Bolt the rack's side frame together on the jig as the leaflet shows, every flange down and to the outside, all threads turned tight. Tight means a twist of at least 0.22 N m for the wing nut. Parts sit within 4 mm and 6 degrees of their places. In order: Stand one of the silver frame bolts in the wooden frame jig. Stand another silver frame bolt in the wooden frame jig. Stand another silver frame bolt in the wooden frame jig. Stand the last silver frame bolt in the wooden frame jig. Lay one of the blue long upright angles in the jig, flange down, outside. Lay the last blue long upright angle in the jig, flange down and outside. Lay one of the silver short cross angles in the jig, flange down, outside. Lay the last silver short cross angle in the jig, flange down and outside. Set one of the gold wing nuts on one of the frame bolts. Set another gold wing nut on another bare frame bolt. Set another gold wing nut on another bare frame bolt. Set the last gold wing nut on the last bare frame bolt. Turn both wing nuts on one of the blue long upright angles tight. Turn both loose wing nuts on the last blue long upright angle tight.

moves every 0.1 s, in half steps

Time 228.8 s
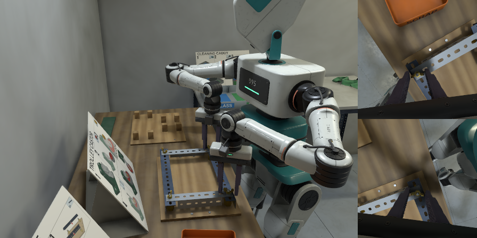C524 R528665546500600500596500471043e491600611 L535665471499600500402499518043e587606417

R500500500500382500500 L500500500502382500500
R500500500500390500460 L502500500500390498460e498498500
R500500500500430500460 L500500500500432498460
R500500500500476500460 L498500500500476500460
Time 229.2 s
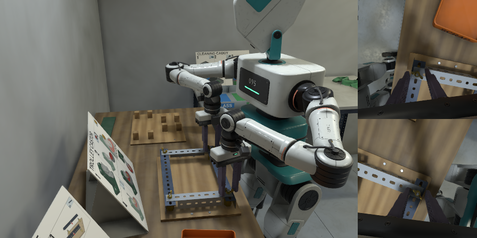C524 R528665546501600500594499534043e491599611 L535665471500600500410500456043e587606417

hold
R500500500498500500460
R500500500498500500490 L500500500500500500475
R498500500500500500493
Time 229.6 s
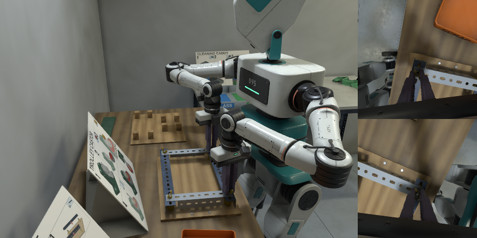C524 R529665546501600499594500535014e491599612 L535665471500600500411500455014e587606417

R498500500502500500493
R498500500500500500493
hold
hold
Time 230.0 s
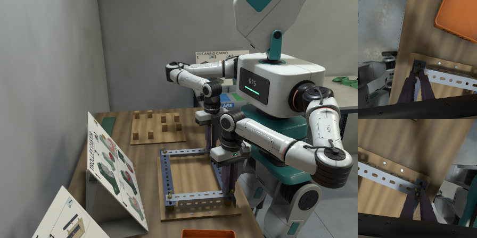C524 R528665546501600499594499535013e491599612 L535665471500600500411500455013e587606417

hold
hold
R498500500500548502500 L500500500500542500500
R498500500502596502500e498498498 L500500500500582500500
R498500500502612500500 L500500500500596500500
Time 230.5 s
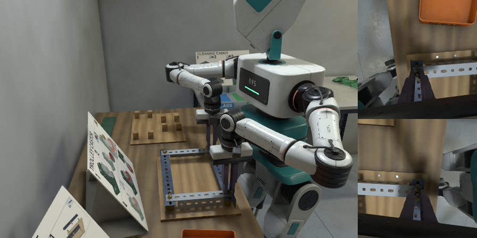C524 R529665546501600500600499491013e491599611 L535665471500600501400500493013e587606417

R498500500500614500500 L500500500500596500500
R498500500500614500500 L500500500498598500500
R498500500500614500500 L500500500500598502500
R498500500500614500500 L500500498500596502500e502492500
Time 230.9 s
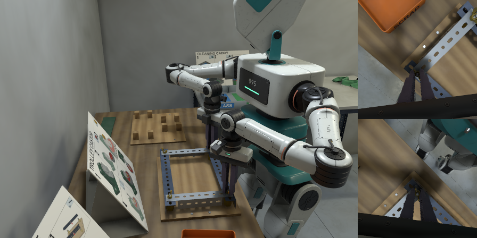C524 R529665546501600500558499419013e491600612 L535665471500600501421499561013e587606417

R498500500502612500500 L498500500500596500500
R498500500502612500500 L498500500498598500500
R498500500500614500500e502498498 L498500500500598502500
R498500500500614502500 L498500500500598502500
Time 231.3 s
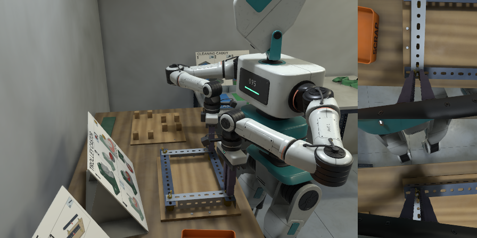C524 R529665546501600500477500403013e491601611 L535665471500600500482500598013e587605417

R498500500500612500500 L498500500500598502500
R498500500500612500500 L498500500500598500500
R498500500500612500500 L498500500500596500500e503492496
R498500500500612500500 L498500500500596502500
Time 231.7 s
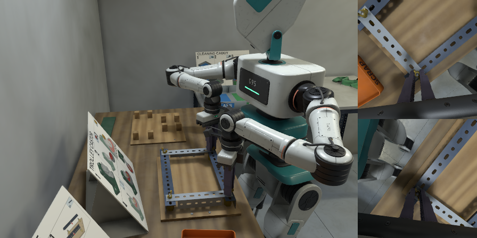C524 R529665546501600500412500452013e491603612 L535665471500600500553500585013e587604417

R498500500500614500500 L498500500500598502500
R498500500502614500500 L498500500500598502500
R498500500502612500500 L498500502500598502500
R498500500500614500500 L498500502500598500500
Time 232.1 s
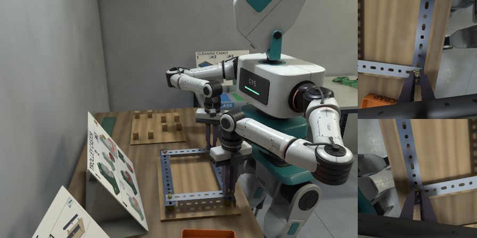C524 R529665546500600500406500534013e491605611 L535665471500600500596500528013e587603417

R498500500500614500500 L498500502500600500500
R498500500500614500500 L500500502500600500500e502492498
R498500500500608500500 L500500502500594500500
R498500500500570500500 L500500502500560500500
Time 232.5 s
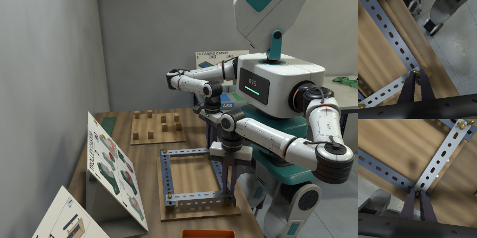C524 R529665546500600500456500590014e492608611 L535665471499600500593501463014e587602417

hold
R498500500500508500500
hold
R498500500500504500529 L500500502502506500529
hold
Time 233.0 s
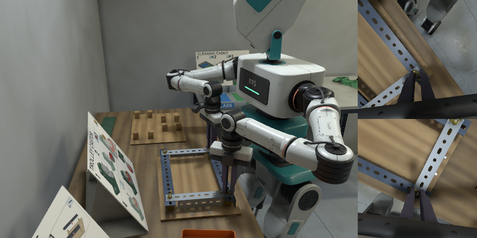C524 R529665546500600500460500592014e492608611 L535665471499600500591501459014e587602417

hold
hold
hold
hold
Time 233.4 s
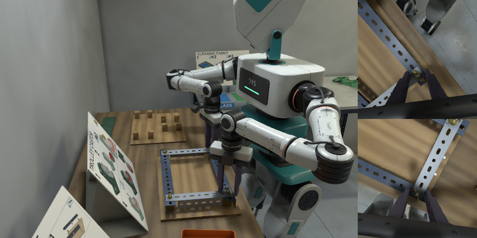C524 R528665546500600500461500592043e492608611 L535665471499600501591501457043e587602417

hold
hold
R502470500e495474495 L500474498
R502436504e493450493 L504444500
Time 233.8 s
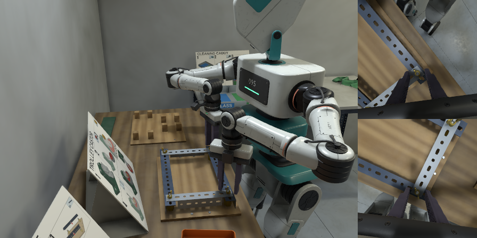C524 R528661546500600500462500592043e491606611 L535661471499600501590501457043e587602417

R508412513e492426503 L523426505
R517404524e497418508 L542420511e508484497
R527404537e502412520 L556418515e513462494
R532414548e510416531 L560424517500500498500
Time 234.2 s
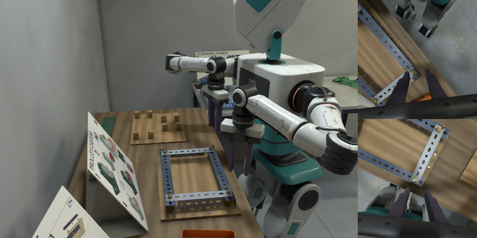C524 R533640552500600499462501592043e491588613 L545644474499600501590501457043e590595416

R535446552e510446535 L554436516
R532476548e508476531 L542452511
R520494530e504492518 L523474505
hold
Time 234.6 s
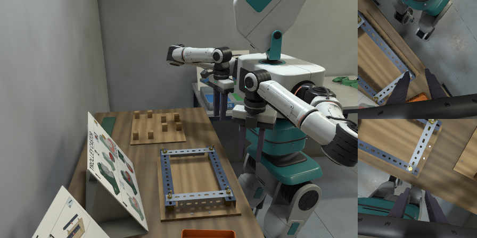C524 R538635561500600499462501592043e493581620 L552635476499600500590501457043e592589415

hold
hold
L500500502
hold
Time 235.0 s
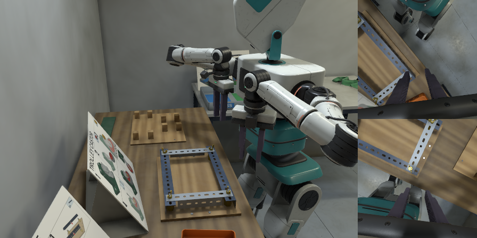C524 R538635560500600500461500592043e493581619 L552635476500600501591501457043e592589415

R500500500 L500500500
hold
hold
hold
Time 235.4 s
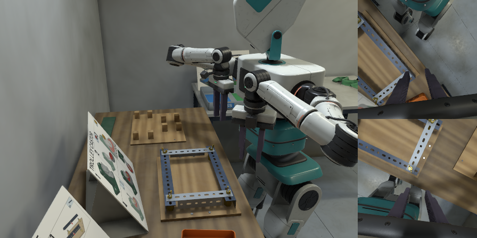C524 R538635560500600500461500592043e493581619 L552635476500600501591501457043e592589415

hold
hold
hold
hold
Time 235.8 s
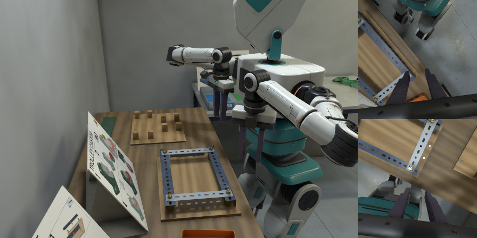C524 R538635560500600500461500592043e493581619 L552635476500600501591501457043e592589415

done
